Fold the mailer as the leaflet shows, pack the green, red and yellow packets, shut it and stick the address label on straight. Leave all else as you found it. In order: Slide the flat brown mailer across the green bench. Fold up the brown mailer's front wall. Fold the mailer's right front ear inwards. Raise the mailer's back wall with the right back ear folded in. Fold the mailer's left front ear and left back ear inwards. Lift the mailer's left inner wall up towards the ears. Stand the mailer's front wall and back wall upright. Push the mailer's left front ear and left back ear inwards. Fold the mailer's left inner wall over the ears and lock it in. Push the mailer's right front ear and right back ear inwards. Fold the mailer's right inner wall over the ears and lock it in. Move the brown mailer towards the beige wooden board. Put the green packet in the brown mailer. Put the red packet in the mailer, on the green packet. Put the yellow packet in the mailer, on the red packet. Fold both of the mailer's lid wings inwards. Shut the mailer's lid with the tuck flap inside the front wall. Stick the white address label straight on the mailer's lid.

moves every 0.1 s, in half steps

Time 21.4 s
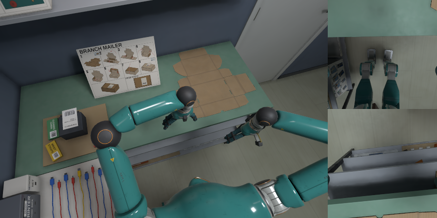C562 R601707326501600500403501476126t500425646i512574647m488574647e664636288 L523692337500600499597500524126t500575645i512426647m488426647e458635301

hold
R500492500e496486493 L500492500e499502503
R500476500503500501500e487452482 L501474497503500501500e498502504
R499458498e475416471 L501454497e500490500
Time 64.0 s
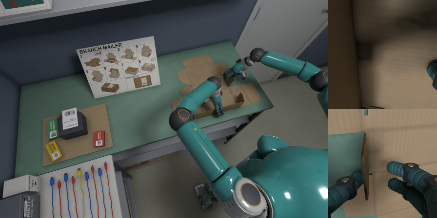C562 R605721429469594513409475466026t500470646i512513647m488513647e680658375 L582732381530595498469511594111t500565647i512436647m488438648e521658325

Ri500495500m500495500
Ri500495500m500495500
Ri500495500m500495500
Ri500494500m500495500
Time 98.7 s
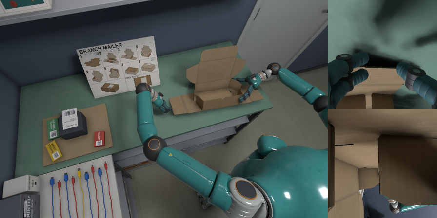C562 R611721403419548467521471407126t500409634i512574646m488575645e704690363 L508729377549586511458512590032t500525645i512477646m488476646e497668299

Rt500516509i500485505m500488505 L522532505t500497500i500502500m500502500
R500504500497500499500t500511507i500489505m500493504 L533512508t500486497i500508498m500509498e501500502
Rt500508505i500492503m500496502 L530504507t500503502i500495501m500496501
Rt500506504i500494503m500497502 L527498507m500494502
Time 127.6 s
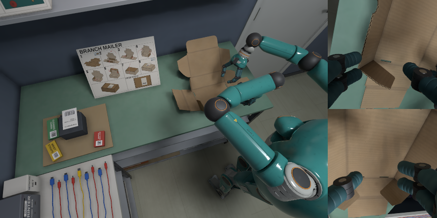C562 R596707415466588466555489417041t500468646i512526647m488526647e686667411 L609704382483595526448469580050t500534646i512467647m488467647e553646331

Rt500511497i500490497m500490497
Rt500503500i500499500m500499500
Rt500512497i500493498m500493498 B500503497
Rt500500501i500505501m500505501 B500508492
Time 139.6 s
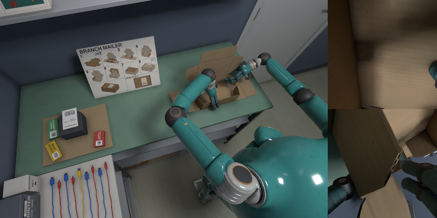C562 R600720426414544473507459409051t500465646i512533647m488533647e685693375 L577732393530595498469512594113t500567646i512434645m488440647e517671333

R514496485502490496500t500472499i500524500m500524500e520492502
R514494480504490495500t500468496i500527499m500526499e522492501
R511492479504488495500t500463492i500526499m500527499e516494500
R511492479506486494500t500469488i500525495m500527494
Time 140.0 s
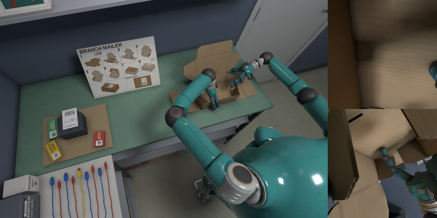C562 R603718421418548468513462409121t500426642i512564647m488564647e689691375 L577732393530595498469512594113t500567646i512434645m488440647e517671333

R511496479509484495500t500475486i500526489m500526489
R510500478511484498500t500478480i500528484m500527484
R509512476516480504500t500482482i500523486m500522486
R512524477525474511500t500487485
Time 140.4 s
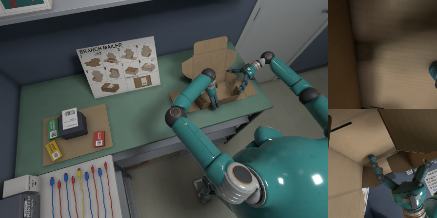C562 R606719416423552463524470408126t500400628i512596633m488596633e691691374 L577732393530595498469512594113t500567646i512434645m488440647e517671333

R514532480533472515500t500490487
R515538482536474521500t500491489
R506532487531486516500i500501499
R496522493519504508500t500488488
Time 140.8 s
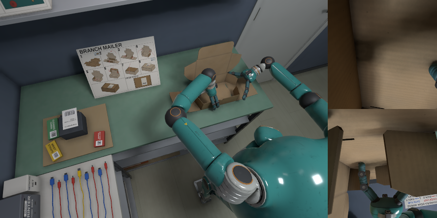C562 R609725412423552463541496409126t500401626i512602629m488601629e695697371 L577732393530595498469512594113t500567646i512434645m488440647e517671333

R488510496507516503500
R484504496501522502500t500487488
R486504499500518500500e521508488
Rt500488488
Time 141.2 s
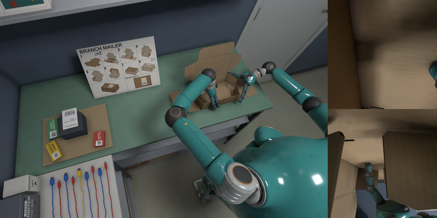C562 R606726411418552475530501404126t500398625i512602629m488601629e700700367 L577732393530595498469512594113t500567646i512434645m488440647e517671333

hold
hold
R499500503t500491490i500499501m500499501
R500498507t500498498i500489506m500489506
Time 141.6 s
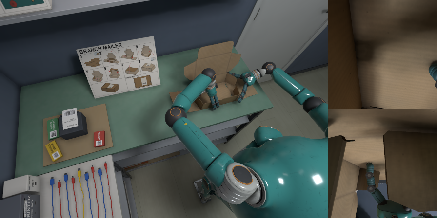C562 R606726411418552475529500404126t500397625i512602629m488601629e700700367 L577732393530595498469512594113t500567646i512434645m488440647e517671333

R499496514t500500499i500487509m500487509
Rt500501500i500487508m500488508
Ri500489508m500502499
Ri500493505
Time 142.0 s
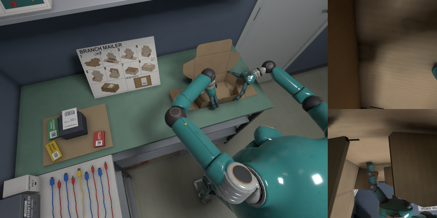C562 R606726413418552475529500404126t500399626i512588638m488593635e699699368 L577733393530595498469511594116t500570645i512436646m488440647e517671333

Rt500500501i500499500m500502498
Rt500507506i500493503m500495503
Rt500515510i500486506m500488507
Rt500520513i500481508m500484509
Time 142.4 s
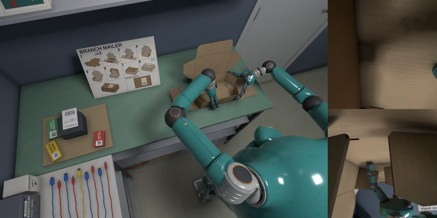C562 R606726413418552475529500404126t500402629i512586639m488592635e700699368 L577733393530595499469511594117t500571644i512436646m488440647e517671333

Rt500516510i500482508m500487507
Rt500515508i500479508m500486506
Rt500513507i500478508m500488505 Lt500493501i500499500m500496499
Rt500512506i500478508 Lt500492502m500496500
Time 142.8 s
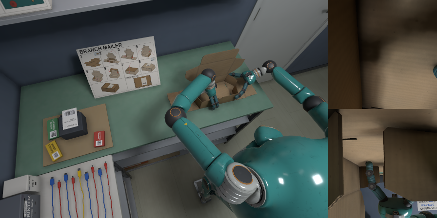C562 R607725413418551475529500404126t500413636i512579643m488580641e700699368 L577733393530595499469511594118t500572644i512436646m488438647e517671333

Ri500478508 Lt500490502
Ri500477508 Lt500490502
Lt500489502
Ri500476508 Lt500488503
Lt500487503
Lt500487503
Lt500486503
Lt500486503
Rt500510506i500475508m500492504 Lt500486503
Lt500486503
hold
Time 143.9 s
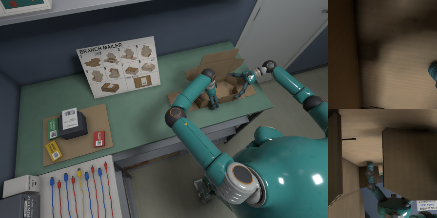C562 R607725413418552475530500404126t500412636i512578644m488579642e700699368 L576733394530595499469510594113t500565645i512436646m488436647e517671333

Lt500487503
hold
Rt500511505i500474508
Rt500510505 L502512492
Rm500492503 L499496491493504500500
L498474489495508499500
Rt500513507i500472508m500491504 L498440485497506499500t500494501
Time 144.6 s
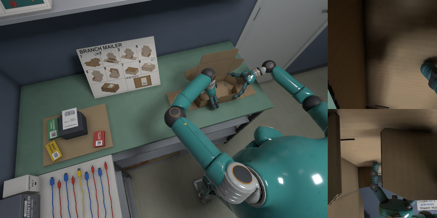C562 R606725413418551475530500404126t500411636i512576645m488577643e699699368 L576730392530595497471511595103t500555648i512436646m488436647e516670333

Rt500516509i500470508m500490505 L501418478t500506499
Rt500513508i500474508m500493504 L501444483t500510498
Rt500510506i500479507m500497502 L500482493t500510498
Rt500508505i500484506m500501500
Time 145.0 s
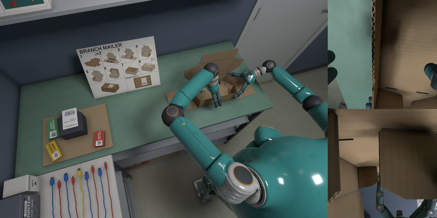C562 R606725413418551475529500404126t500409635i512575646m488577644e699699368 L576719389530596497472511595110t500563646i512436646m488436647e513664332

Rt500507504i500488504m500502499
hold
Ri500485505
Rt500509505i500483505m500497501 L500504500
Rt500513507i500480506m500494502 L501506497
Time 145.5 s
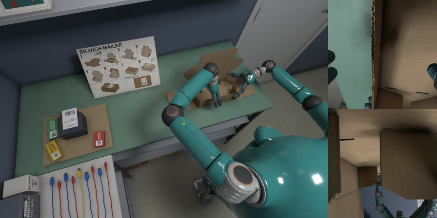C562 R606725413418551475529500404126t500409635i512576646m488579643e699699368 L576719389530595497472512595113t500565646i512436646m488436647e513664332

Rt500515508i500478507m500493503
Rt500518509i500475507m500492503
Rt500517509i500477507m500493503
Rt500511506i500481506m500498501
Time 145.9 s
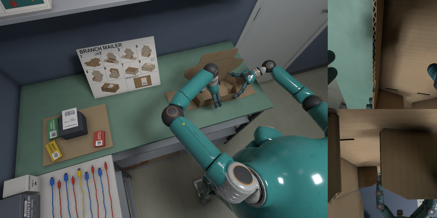C562 R606725413418551475529500404126t500410636i512576646m488577644e699699368 L576719389530595497472512595113t500565646i512436646m488436647e513665332

Rt500507504i500485505m500501500
Rt500506504i500486505m500502500 L492492502501500497500t500492500i500507500m500506500
Rt500510506i500482506m500498501 L476466507504502495500t500487500i500513500m500512500e482478490
Rt500512507i500481506m500496502 L457448510507502496500i500513500m500511500
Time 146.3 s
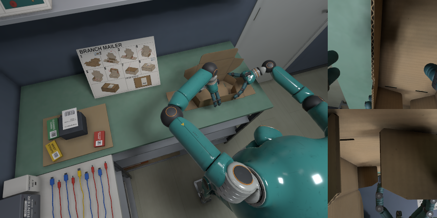C562 R606725413418551475529500404126t500409636i512576646m488579643e699699368 L574716390531595498473511596100t500558646i512442646m488441647e512663331

Rt500510505i500483505m500497501 L440452508509500495500t500493500i500513500m500511500
Rt500508504i500485505m500499500 L430468507508500493500i500513500m500512500
Rt500507504i500486505m500501500 L421484505508500493500t500496500i500513500m500512500
Rt500509506i500482506m500498501 L419498505508500493500t500494500i500512500m500512500
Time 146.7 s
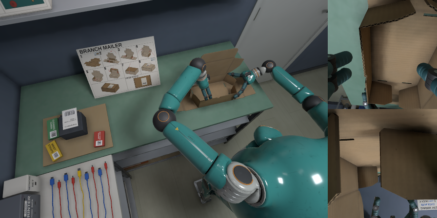C562 R606725413418551475529500404126t500409635i512576646m488579643e699699368 L560709391535594504473506596077t500551646i512458646m488456647e504660324

Rt500515508i500477507m500493503 L418508507508500493500t500492500i500512500m500512500
L424518509508500493500t500491500i500512500m500512500
R500506500t500512506i500481506m500497501 L433534512510500494500t500491500i500512500m500512500
Rt500509505i500482505m500499500 L447552516509500495500t500489500i500505500m500511500e490522483
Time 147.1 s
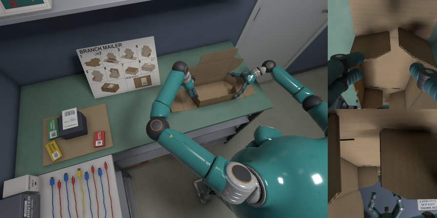C562 R606725413418551475529500404126t500410636i512576646m488578644e699699368 L543712393540591510474501596053t500541646i512472646m488470647e498663316

Rt500508505i500483506m500500499 L474564515t500488500i500505500m500506500
Rt500510506i500480506m500499501 L502560515t500488500m500504500
Rt500513507i500478507m500497502 L528538516t500497499i500503500m500503499
Rt500512506i500478506 L543514514t500489496i500510497m500511497
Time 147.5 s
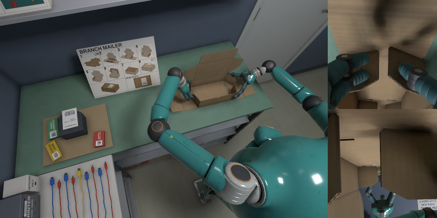C562 R606725413418551475529500404126t500409636i512576646m488579643e699699368 L543724396541590511474500597035t500529646i512477646m488477647e500669318

Rt500510505i500481506m500498501 L550502514t500497500i500501500m500501500
Rt500508505m500499500 L547500512t500488497i500506498m500506498
Rt500510505i500480506 L535500507t500481494i500511496m500511496
Rt500515508i500476507m500495502 L515500502i500511496
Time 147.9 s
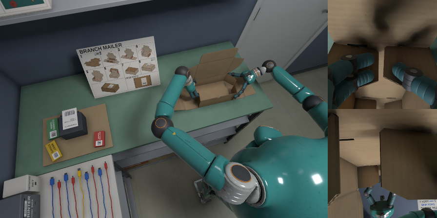C562 R606725413418551475529500404126t500409635i512576646m488579643e699699368 L550724399540591511473500596016t500517642i512485644m488485644e503669321

L495496496t500493498i500503499m500503499
Rt500519509i500471507m500491503 L477492493t500504502i500495502m500495502
Ri500470507m500491503 L461482489t500513506i500489504m500489504
Rm500492503 L451466485501500497500t500514505i500489504m500489504
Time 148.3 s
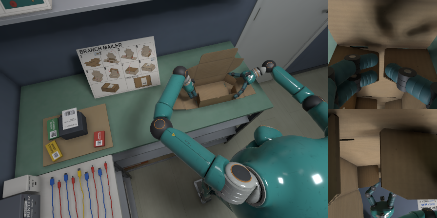C562 R606725413418551475529500404126t500410636i512576646m488577644e699699368 L546722397541591511474500596013t500515642i512485644m488485644e501669319

Rt500514507i500476506m500497501 L453450480501500495500m500492502e470472469
Rt500509505i500481506m500501500 L472466484i500496501
Rt500507505i500486505m500503499
Rt500506504i500489504m500504498
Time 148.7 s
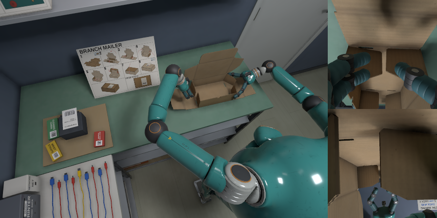C562 R606725413418551475529500404126t500409635i512576646m488579643e699699368 L540715394543590512474500596030t500524645i512477647m488477646e497665315

R500500500500500500500t500511506i500483505m500499500
Rt500513507m500490504
hold
Rm500491504
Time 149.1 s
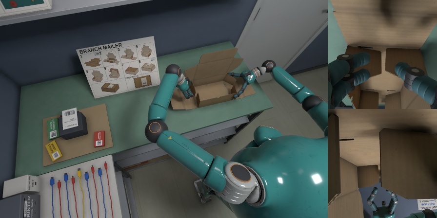C562 R606725413418551475529500404126t500409635i512576646m488577644e699699368 L540715395543590512474500596030t500524645i512477647m488477646e497665315

hold
Rt500509505i500487505m500494503 L498498497
Rt500507504i500490504m500497502 L488484491501500497500
Rt500506504i500493503m500498501 L480470486501500495500
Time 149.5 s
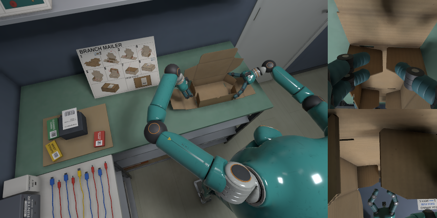C562 R606725413418551475529499404126t500409635i512576646m488578644e699699368 L538713394544589512474500596030t500524645i512477647m488477646e496664314

Rt500508505i500490504m500494503 L485476490
Rt500510506i500488504m500491504 L495492496
Rt500509505i500489504
Rt500508504i500490503m500493502
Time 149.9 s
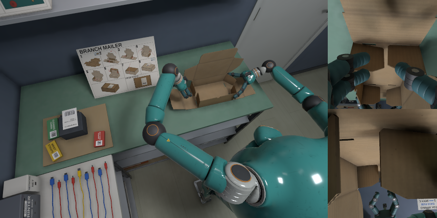C562 R606725413418551475529499404126t500409635i512576646m488577644e699699368 L537711393545588512474500596030t500524645i512477647m488477646e495663313

Rt500506503i500493502m500496501 L492500498i500501500
Rt500506504m500498501 L450504491502492496500t500496499i500503499m500503499
Rt500509505i500491503m500494502 L403508482503486493500t500500501i500501500m500499500
Rt500515508i500486505m500487505 L380514475503482493500t500495499i500504499m500503499
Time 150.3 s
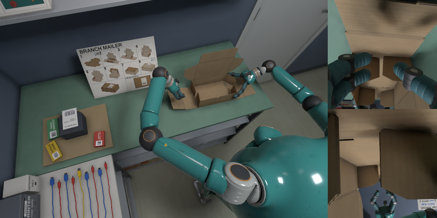C562 R606725413418551475529500404126t500409635i512576646m488577644e699699368 L524711390547587517467499594028t500523645i512479646m488478646e492664307

Rt500520510i500481506m500482506 L381520473503482493500t500501500i500499500m500500501e476502452
Ri500480506m500482506 L395544477502484492500t500501500e482510459
Rt500513507i500487505m500487505 L415568479500484493500
Rt500509505i500491503m500491503 L455582487497490490500
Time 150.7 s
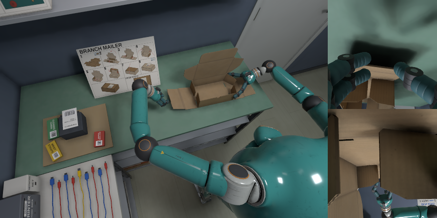C562 R606725413418551475529499404126t500409635i512575646m488576645e700700368 L503722385549584523456501590028t500523645i512478646m488478647e488667299

Rt500508505i500493503m500495502 L493572500495496491500
Rt500506504i500495502m500498501 L519550508497502495500
Ri500496501m500500501 L528520509502504499500
Ri500495502m500498501 L533492508505506501500
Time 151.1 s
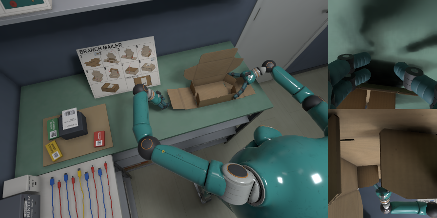C562 R606725413418551475529500404126t500409635i512577645m488579644e700699368 L507731386553582522458503591028t500523645i512478646m488478647e490673301

R500502500t500507504i500493502m500493502 L535478507507508503500
Ri500494502m500493502 L539468511505510504500
Rm500495502 L546466514500512504500
Rt500509505i500491503m500491503 L551468516499512505500e509478527
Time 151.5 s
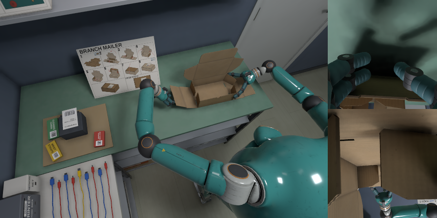C562 R606725413418551475529500404126t500409635i512576645m488577644e700699368 L516724389552583520465500594028t500523645i512478646m488478647e491671302

Rt500515508i500486505m500485505 L551472516497510507500
Rt500518509i500483506m500481506 L534482510499506505500
Rt500515508i500485505m500484506 L514496503
Rt500510505i500491503m500489504
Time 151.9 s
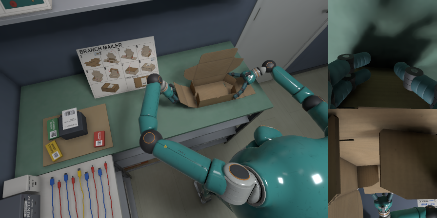C562 R606725413418551475529500404126t500409635i512575646m488576645e699699368 L522721390550585517468500595028t500523645i512478646m488478647e492668306

Rt500508504i500494502m500494502
Rt500507504i500496502m500497501
Rt500506504i500497502m500500501
Rt500505503m500501500 L498498501
Rt500506504i500495502m500497501
Rt500511506i500490503m500489504
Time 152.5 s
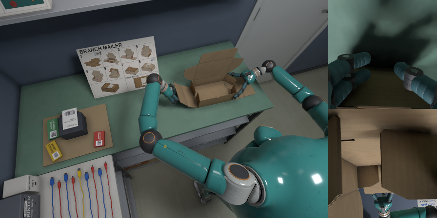C562 R606725413418551475529500404126t500409635i512577646m488578644e699699368 L522721391550585517468500595028t500523645i512478646m488478647e492668306

Rt500515508i500486504m500485505
Rm500485505
Rt500517509i500486505m500484506
Rt500508505i500493503m500493503 L504498502
R499500503t500501500i500501500m500501500 L514494508499500503500
R498502504t500499499i500502499m500502500 L527488510499502505500
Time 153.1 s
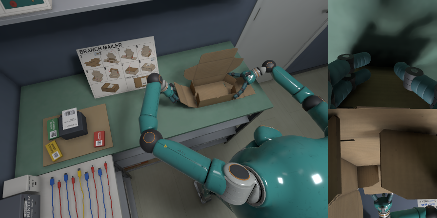C562 R606725413418551475529500404126t500409635i512577646m488578644e699699368 L523720391549585517468499595028t500523645i512478646m488478647e493668307

R498500504t500497497i500502498m500502499 L537482511497504507500
R499500503t500496497i500503498m500502499 L547472512494502513500
Rt500497497i500503498m500502499 L559462513493496523500
L566458512490476530500
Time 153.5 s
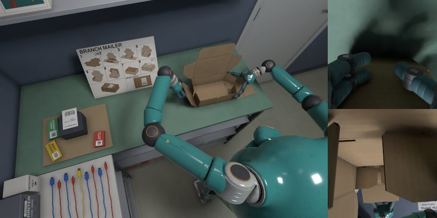C562 R606725414418551475529499404126t500403631i512581643m488584641e699699368 L532714394540591514469500595028t500523645i512478646m488478647e495664312

L571466509484450531500
Rt500503503i500496502m500494503 L565476507482428527500e532454546
Rt500509506i500490504m500489505 L556484504479414524500m500499499
Rt500516510i500485506m500483507 L547492500479406520500
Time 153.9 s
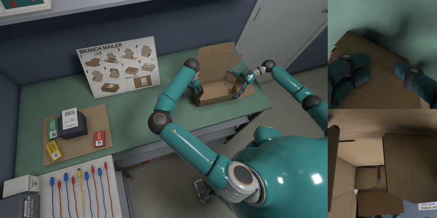C562 R606725414418551475529499404126t500403631i512579643m488583642e699699368 L545709395514598513428500570028t500523645i512478646m488478647e502654322

Rt500516509i500486505m500484506 L541502499478398513500
Rt500509505i500492503m500492503 L535508495478392506500
Rt500507505i500493503m500495502 L527514491483392499500m500498501e526500524
Rt500505503i500495502m500497501 L518518487489402493500e510506508
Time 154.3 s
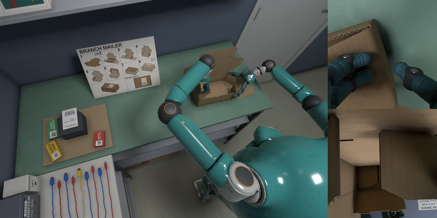C562 R606725414418551475529499404126t500408634i512575645m488576644e699699368 L552710394501600503400501500027t500523645i512478646m488481645e510653330

Rt500503503i500497502m500499501 L506516491494440494500m500495502e500508500
Rt500502502i500498501m500500501 Li500498501
Ri500498501 L500506500499496498500m500496502
Rt500502501i500499500m500499500 Li500497501m500496502
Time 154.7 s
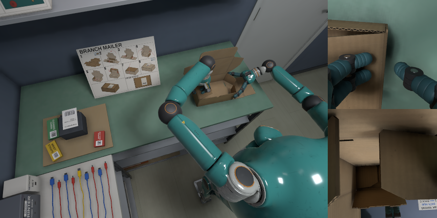C562 R606725414418551475529500404126t500407634i512576646m488578644e699699368 L554711393503600501403503474027t500523645i512480646m488479646e510653330

Rm500499500 Li500497502
Rt500501500 L501506502500502496500i500496502
Ri500499500m500501500 L503516510502504485500m500495502
L507526515505506478500
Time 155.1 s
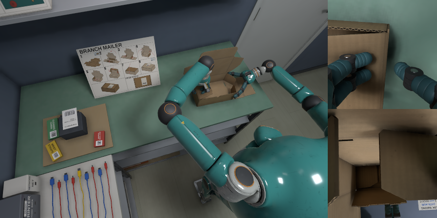C562 R606725414418551475529500404126t500406633i512576645m488579644e699699368 L554712393507600502403508475027t500523645i512479647m488479647e509655330

R498500501 L506538513503504489500i500496501
Ri500499501m500498501 L506546506499502505500i500496501
Ri500499501 L507552503495500519500
L505554501494500525500m500502499
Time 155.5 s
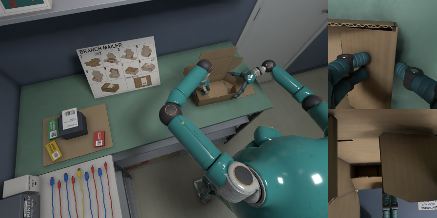C562 R606725414418551475529500404126t500406632i512577645m488581643e699699368 L556720395506600501403506477031t500523645i512475647m488474648e512659332

Rm500498501 L503554501495500526500m500503499
L503550501494500525500t500499500i500501499m500504498
L500532500496500516500i500502499
Li500503499m500503499
